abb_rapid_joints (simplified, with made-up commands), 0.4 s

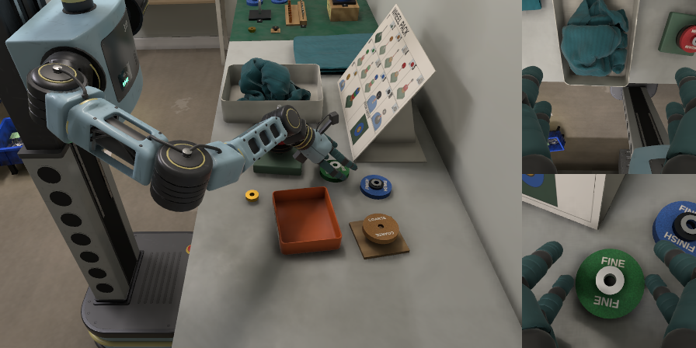R joints 72 35 -92 93 -142 47 -34, 619 -66 39, 66 26 -71, 38 -93 0, 79, tips 19 -48 131, 19 47 132, -19 45 133, -19 -44 133. L joints 147 33 -127 75 -47 103 -59, 479 232 397, 0 0 -100, 0 -100 0, 112, tips 19 66 131, 19 -66 131, -19 -66 131, -19 66 131. Torso joints 650. Base. Camera 456 -877 716, -3 75 -66, 100 1 -3
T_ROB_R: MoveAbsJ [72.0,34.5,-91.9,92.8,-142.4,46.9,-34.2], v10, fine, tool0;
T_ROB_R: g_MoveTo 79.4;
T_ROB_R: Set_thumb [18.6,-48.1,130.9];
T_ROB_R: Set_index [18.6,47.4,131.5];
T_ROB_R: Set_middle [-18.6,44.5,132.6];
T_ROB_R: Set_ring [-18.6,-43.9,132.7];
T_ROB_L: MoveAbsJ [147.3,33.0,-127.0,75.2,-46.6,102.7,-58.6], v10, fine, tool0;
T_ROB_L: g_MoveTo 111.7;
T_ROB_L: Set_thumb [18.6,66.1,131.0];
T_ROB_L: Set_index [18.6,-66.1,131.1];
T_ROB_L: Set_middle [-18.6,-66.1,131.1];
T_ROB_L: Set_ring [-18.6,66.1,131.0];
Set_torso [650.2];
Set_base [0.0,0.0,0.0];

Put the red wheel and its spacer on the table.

T_ROB_R: MoveAbsJ [78.8,36.2,-87.4,105.0,-138.4,62.5,-28.6], v200, fine, tool0;
T_ROB_R: g_MoveTo 82.3;
T_ROB_R: Set_thumb [18.6,-49.1,130.9];
T_ROB_R: Set_index [18.6,49.4,130.5];
T_ROB_R: Set_middle [-18.6,49.6,130.6];
T_ROB_R: Set_ring [-18.6,-49.9,130.7];
Set_base [-0.1,-0.1,0.0];
